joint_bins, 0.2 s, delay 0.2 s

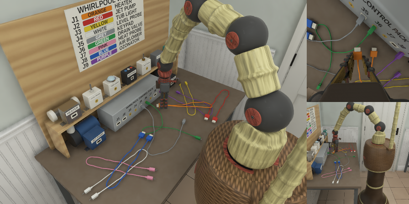R joints 39 40 32 80 1 27 -66, 503 -384 918, 1 -1 -100, 44 -90 1, 27. Torso joints 413. Base. Camera 147 568 1777, 31 -70 -64, -92 -40 -1

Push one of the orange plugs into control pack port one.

111 122 131 135 127 125 178 34 128 128 128 128
